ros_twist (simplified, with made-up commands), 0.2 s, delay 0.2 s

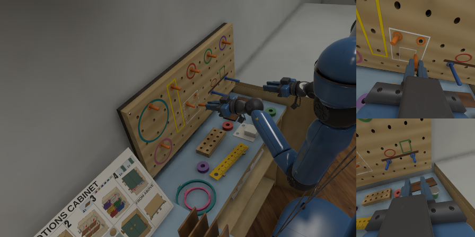R 428 -257 230, 96 -13 -23, -14 -99 -1, 25. L 600 3 247, 97 -1 -26, 0 -100 2, 11. Base. Camera 37 819 1016, 53 -56 -64, -80 -57 -17

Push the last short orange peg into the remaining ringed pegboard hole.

right_twist: {linear: {x: 0.000, y: 0.000, z: 0.000}, angular: {x: 0.00, y: 0.00, z: 0.00}}
right_gripper: {position: 0.025}
left_twist: {linear: {x: 0.007, y: -0.004, z: 0.034}, angular: {x: 0.01, y: -0.27, z: 0.00}}
left_gripper: {position: 0.000}
cmd_vel: {linear: {x: 0.000, y: 0.000}, angular: {z: 0.00}}
